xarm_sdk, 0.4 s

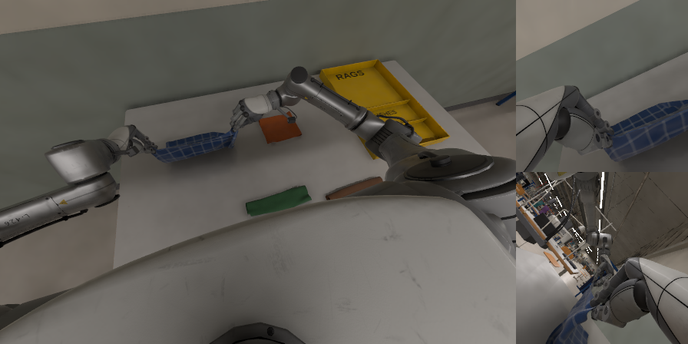R 542 -74 967, 12 70 -71, -26 71 66, 0, tips 17 41 136, 27 55 136, 8 52 136, -11 47 60. L 539 224 969, 16 -21 -97, -99 -1 -16, 0, tips 17 -42 136, 27 -52 135, 8 -52 136, -11 -47 60. Base. Camera 114 -19 1462, 41 -14 -90, -31 -95 0
right.set_servo_cartesian([542.4, -73.6, 966.8, 137.2, 15.4, -173.7])
right.set_gripper_position(0)
right.move_thumb(16.9, 41.4, 135.5)
right.move_index(27.2, 55.0, 136.0)
right.move_middle(8.1, 52.0, 135.8)
right.move_ring(-10.8, 47.0, 60.2)
left.set_servo_cartesian([539.5, 224.5, 968.6, -170.8, -12.1, -91.3])
left.set_gripper_position(0)
left.move_thumb(16.9, -41.7, 135.5)
left.move_index(26.6, -52.2, 135.1)
left.move_middle(7.8, -52.4, 136.1)
left.move_ring(-10.7, -46.8, 60.3)
base.move(0.0, 0.0, 0.0)

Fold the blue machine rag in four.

right.set_servo_cartesian([509.2, -73.2, 947.1, 137.1, 15.3, -173.6])
right.move_thumb(19.8, 63.8, 127.6)
right.move_index(23.2, 45.0, 132.1)
right.move_middle(5.7, 42.3, 130.5)
right.move_ring(-10.8, 46.3, 60.3)
left.set_servo_cartesian([506.2, 224.7, 947.8, -170.5, -11.8, -91.4])
left.move_thumb(20.0, -64.9, 126.7)
left.move_index(22.9, -42.8, 132.0)
left.move_middle(6.0, -43.5, 131.0)
left.move_ring(-10.7, -46.2, 60.6)
base.move(0.0, 0.1, 0.0)
